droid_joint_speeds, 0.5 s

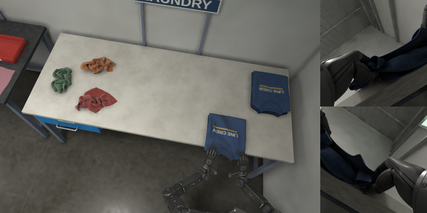R joints 25 32 -59 87 -109 -58 141, 581 -113 807, 98 21 -4, 4 0 100, 22, tips 13 7 106, 15 41 102, 4 44 103, -11 45 103, -24 45 92. L joints 25 24 -59 85 -110 -58 134, 579 58 811, 98 -20 -3, -3 1 -100, 2, tips 15 -38 101, 17 -53 106, 4 -52 105, -11 -48 103, -24 -47 92. Torso joints 594. Base. Camera 0 374 2467, 45 7 -89, 19 -98 2

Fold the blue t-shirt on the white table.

[-0.01, -0.01, -0.01, -0.02, -0.03, -0.04, 0.02, 0.91, -0.004, -0.020, 0.014, 0.000, 0.009, 0.004, 0.000, 0.006, 0.002, 0.000, 0.004, -0.001, 0.000, 0.004, 0.000, -0.02, 0.01, -0.01, 0.01, -0.01, -0.03, 0.01, 1.00, -0.002, 0.015, 0.008, 0.000, -0.008, 0.004, 0.001, -0.003, 0.001, 0.001, -0.004, 0.000, 0.000, -0.005, 0.000, 0.000, 0.000, 0.000, 0.000]
